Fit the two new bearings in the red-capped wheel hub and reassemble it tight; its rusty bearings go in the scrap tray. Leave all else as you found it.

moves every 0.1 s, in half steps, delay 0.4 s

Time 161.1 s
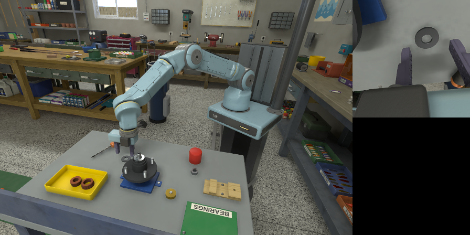C527 R460621399500600500403500524050e514532449

R490508502
R492504503
hold
R498502502500502502460
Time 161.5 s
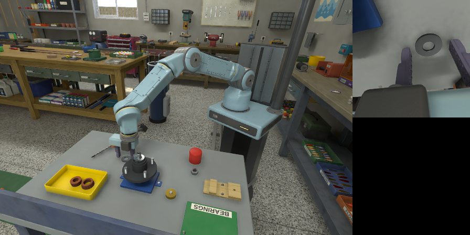C527 R460627399500600500403500524050e513535448

R498502500500502502460
R500502500500500500460
R500502500500498500460
hold
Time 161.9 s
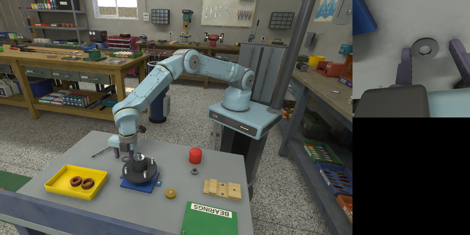C527 R458628400500600500403500524050e512537448

hold
hold
hold
R500484500
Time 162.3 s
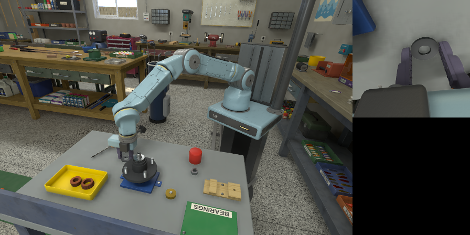C527 R458628400499600500403499525037e512536448

R502462498
R509428490500498500500
R517406479500494500500
R528400463502494500500
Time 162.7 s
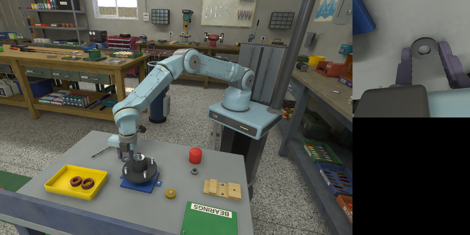C527 R458627400500600500403500524036e512536448

R536408449502494500500
R546420436500494500500
R551434429500494500500
R552454424500494498500
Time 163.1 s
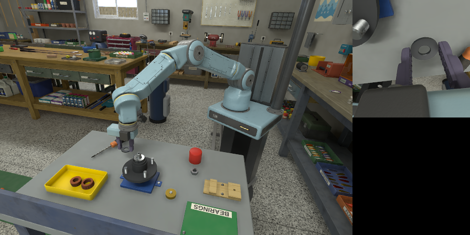C527 R461611397499600500402499522036e515528448

R551476427500494498500
R536498447
R520514472
R505512491
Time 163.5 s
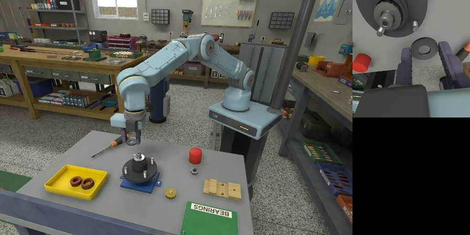C527 R471594382499600500402499517036e524522442

R500504498
R500500500
hold
R500502500
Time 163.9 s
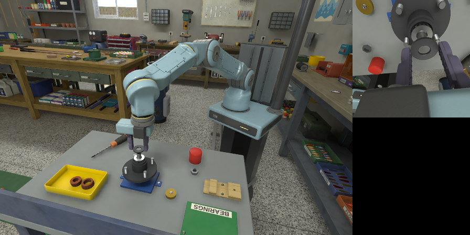C527 R478594373500600500401500515036e528526435

R500510500
R500518500
R498526500
R498530500
R500526500
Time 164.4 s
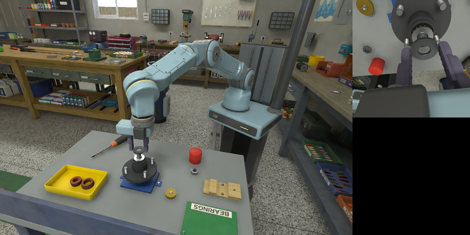C527 R478595372500600500401500515036e528527435

R500516500
R500508500
R500504500500500500500
hold
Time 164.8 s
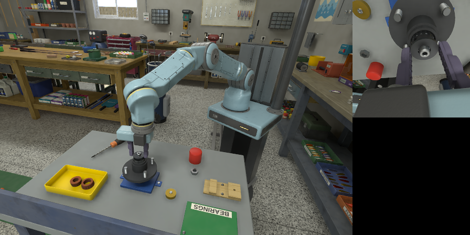C527 R477601372500600500401500515036e527529435

hold
R500502500500500500514
hold
R500500500
hold
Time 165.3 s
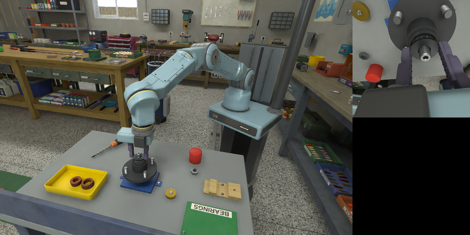C527 R477602372500600500401500515036e527529435

hold
hold
hold
R498498502
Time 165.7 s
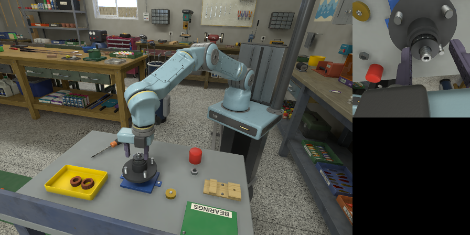C527 R478602372500600500401500515050e527529435

hold
hold
hold
hold
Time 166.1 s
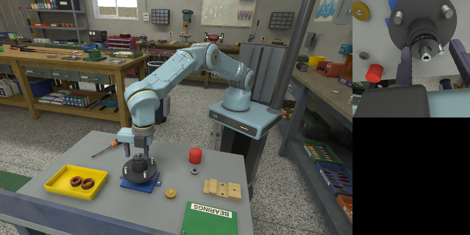C527 R478602372500600500401500515050e527529435

R504496499
R510490498
R510476498
R510464500500498500500
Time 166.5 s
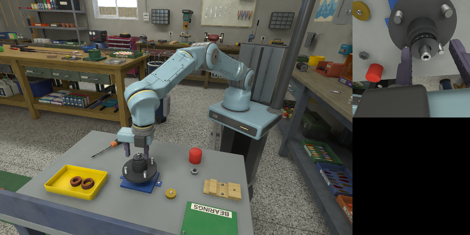C527 R478601372500600500401500515050e527529435

R521458505500492500500e509462517
R542460511500486500500
R568476519500482500500
R587496522500480500488
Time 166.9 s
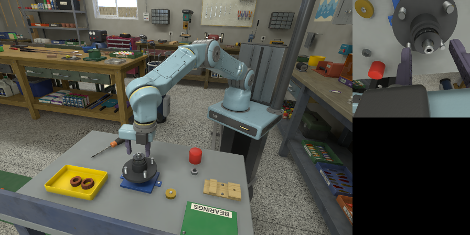C527 R479598372499600500401500515050e528526435

R597512524502478500500
R596524527502476500500
R593538525500476498500
R587550524500478498500
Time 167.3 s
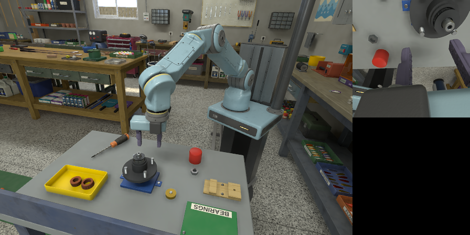C527 R490591375499600499400499504050e532514440

R579562521500478500500
R570572517500476500500
R549576514500478500500
R532576509500482500500
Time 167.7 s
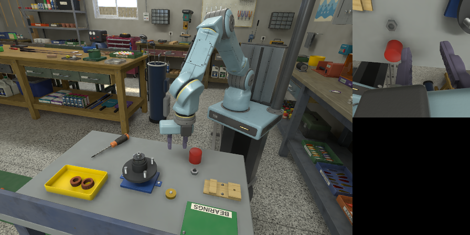C527 R511597381500600499401500486038e540502444

R517560505502486500500
R505538503500492500500
R500516502500496500500
hold
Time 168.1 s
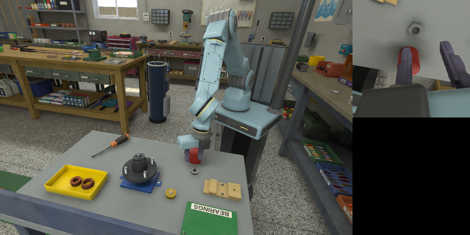C527 R524613385500600499405500470038e542503442

hold
R500500500
R500502500
R500510500
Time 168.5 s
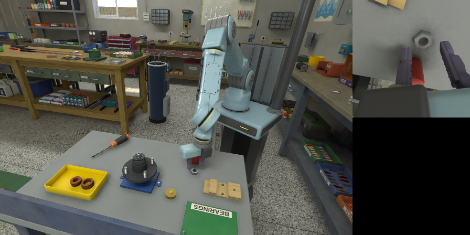C527 R526620385500600500407500464038e541507438

R498520500500498500500
R498526500
R498526500
R495518497
R491510495
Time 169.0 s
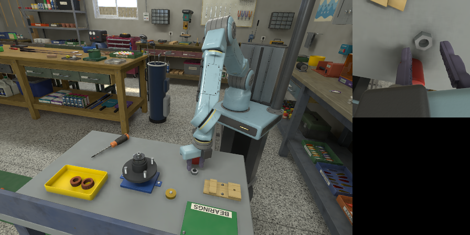C527 R526622385500600500407500464038e541508438

R491504497
R496500499
hold
R500500500500500500461
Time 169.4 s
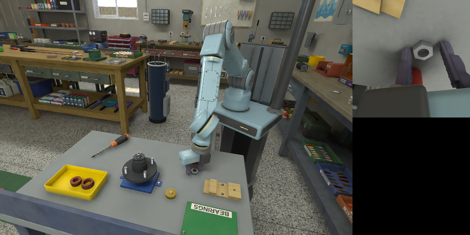C527 R525627385500600500407500464038e539512436

hold
hold
hold
hold
